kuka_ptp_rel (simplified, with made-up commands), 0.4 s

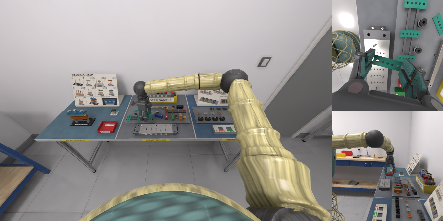R joints 98 25 76 100 -86 -79 7, 724 33 113, 2 0 -100, 92 -40 2, 72. Torso joints 686. Head -10 42. Camera 132 -15 683, 73 -13 -67, -17 -99 0

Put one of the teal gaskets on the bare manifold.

PTP_REL {A1 -2.98, A2 -0.04, A3 -2.13, A4 3.58, A5 -4.45, A6 2.97, A7 -7.15}
GRIP(66.9)
SET_torso({t1 1.2})
